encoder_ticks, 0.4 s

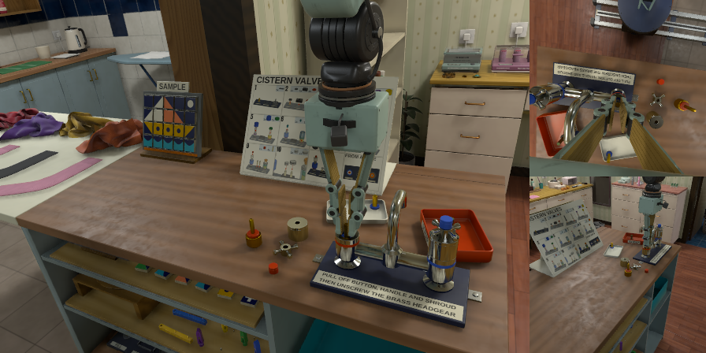R joints 12 42 110 0 28 -12, 744 -145 970, 0 0 -100, 0 100 0, 10. Torso joints 220. Camera 141 -331 1399, 77 45 -46, 46 -88 -10
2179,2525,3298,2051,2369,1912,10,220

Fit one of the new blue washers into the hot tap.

2179,2526,3299,2051,2368,1912,27,220
